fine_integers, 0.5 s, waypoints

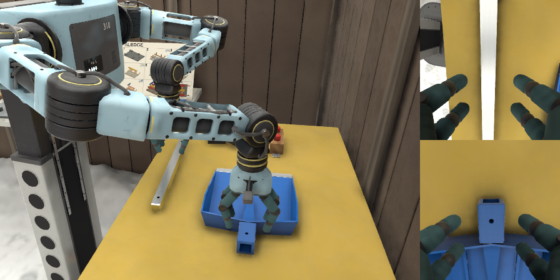R 567 -201 924, 0 0 -100, -99 -12 0, 62, tips 19 -39 131, 19 39 131, -19 39 131, -19 -39 131. L 292 35 939, 0 0 -100, 98 18 0, 49, tips 19 33 131, 19 -32 131, -19 -32 131, -19 33 131. Base. Camera 659 -786 1409, -26 85 -45, 96 29 0
56662,-20116,92359,-23542,20790,-24,6157,1857,-3908,13072,1857,3869,13102,-1857,3870,13101,-1857,-3867,13102,29187,3533,93853,-20120,-24113,7,4925,1858,3314,13106,1857,-3231,13070,-1857,-3234,13071,-1857,3277,13117,0,0,0

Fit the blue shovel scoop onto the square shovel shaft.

56413,-19983,89359,-23548,20796,-33,2356,1857,-2536,12974,1857,1918,12805,-1857,1919,12804,-1857,-1916,12805,29042,4012,90853,-20113,-24086,26,3513,1858,2442,13010,1857,-2188,12923,-1857,-2191,12923,-1857,2211,12970,37,13,4
